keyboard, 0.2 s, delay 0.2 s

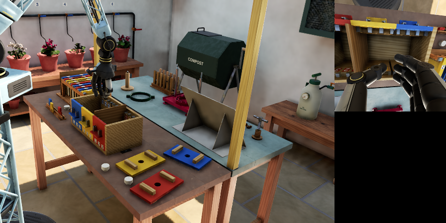R -298 614 1616, -8 99 9, -62 -12 78, 17, tips 0 -21 176, 30 19 178, 0 19 178, -30 19 178. Base. Camera 832, 3 40 92, 100 -7 0

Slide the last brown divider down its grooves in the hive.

> a25 w42
